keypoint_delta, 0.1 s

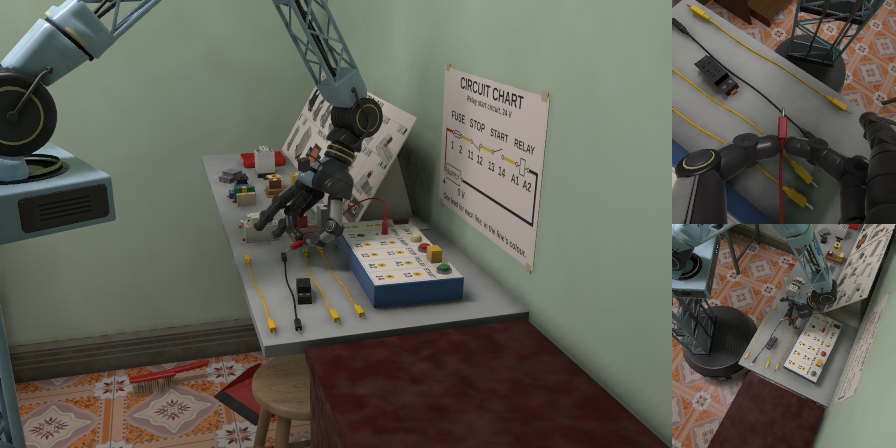R -70 512 1328, -40 85 -34, -72 -6 69, 3, tips 0 -16 159, 30 98 175, 0 10 161, -30 101 174. Camera 565, 0 34 94, 100 0 0

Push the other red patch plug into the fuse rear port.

R500498500496499503502500496t500508495i500496501m500487493r500497501
